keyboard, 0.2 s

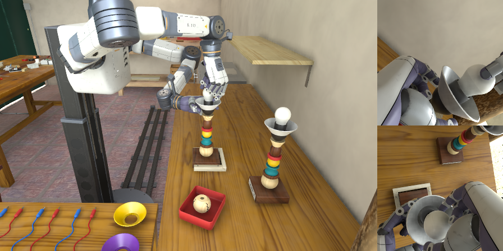R 77 288 847, -35 87 35, 62 50 -61, 35, tips 15 12 125, 15 81 125, 6 43 74, -10 40 66, -21 39 59. L 75 355 855, 38 0 -93, -93 0 -38, 40, tips 15 -9 124, 15 -84 126, 6 -43 74, -10 -40 66, -21 -39 59. Base. Camera 588, 0 45 89, 100 -1 0

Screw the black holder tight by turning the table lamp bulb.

R> q6 x1 L> a1 q7
